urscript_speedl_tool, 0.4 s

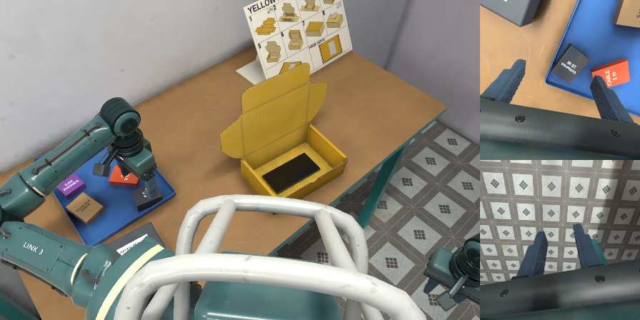R 406 784 278, 1 100 2, -83 0 56, 35. L -245 741 531, -3 100 -3, -76 0 65, 86. Base. Camera 879, 0 78 63, 100 1 0

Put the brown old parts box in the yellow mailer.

speedl(in_tool([0.000, 0.000, 0.000, 0.00, 0.00, 0.00]), a=5) # right
rq_move(173) # right
speedl(in_tool([0.187, 0.224, 0.041, -0.01, -0.11, -0.19]), a=5) # left
rq_move(55) # left
set_base([0.000, 0.000, 0.000])
